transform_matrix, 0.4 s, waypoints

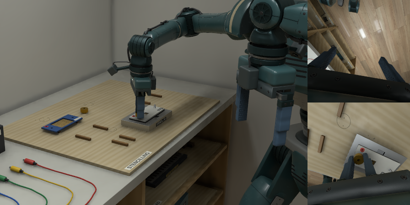R 352 -356 55, 1 -1 -100, -21 -98 1, 24. L 342 238 245, 0 0 -100, 0 100 0, 110. Base. Camera 819 887 567, -36 -87 -34, -93 37 2
right matrix: 0.978 -0.206 0.009 0.352 -0.206 -0.978 -0.010 -0.356 0.011 0.008 -1.000 0.055; gripper: 0.024
left matrix: -1.000 -0.001 0.000 0.342 -0.001 1.000 0.000 0.238 0.000 0.000 -1.000 0.245; gripper: 0.110
base: 0.000 0.000 0.000

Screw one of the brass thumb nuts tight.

right matrix: 0.390 -0.921 0.005 0.352 -0.921 -0.390 -0.005 -0.356 0.007 -0.003 -1.000 0.055; gripper: 0.014
